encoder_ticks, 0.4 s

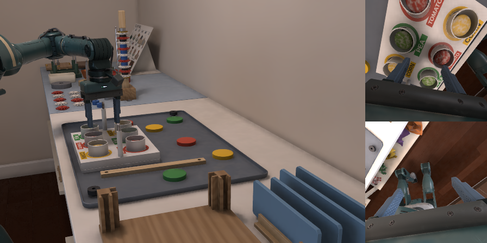R joints 121 50 -74 125 132 -108 85, 269 -175 296, -1 0 -100, 0 -100 0, 110. L joints 51 93 -47 131 94 -91 -6, 304 368 93, 0 -1 -100, -69 -72 1, 71. Torso joints 255. Base. Camera 860 -734 448, -26 92 -29, 96 27 -2
3426,2613,1210,3467,3547,814,3019,110,2626,3110,1511,3534,3122,1010,1984,71,255,0,0,2048

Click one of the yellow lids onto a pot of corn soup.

3426,2613,1210,3466,3547,814,3019,110,2600,3130,1503,3289,3114,1029,1775,71,255,0,0,2048
